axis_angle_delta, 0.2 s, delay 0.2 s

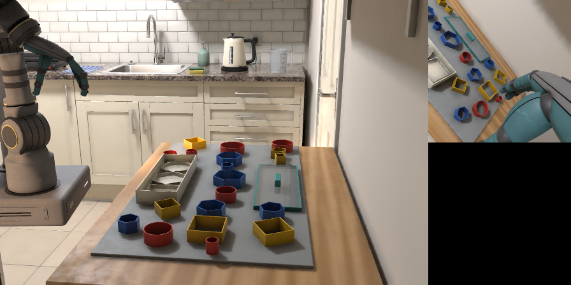R 258 -287 315, 0 0 -100, 100 0 0, 81, tips 13 -10 103, 18 89 104, 3 90 105. Base. Camera 572 -1260 487, 0 96 -28, 100 -1 -1

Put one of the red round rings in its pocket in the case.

position: 0.1 0.1 0.0
base: 6.1 5.8 -6.1
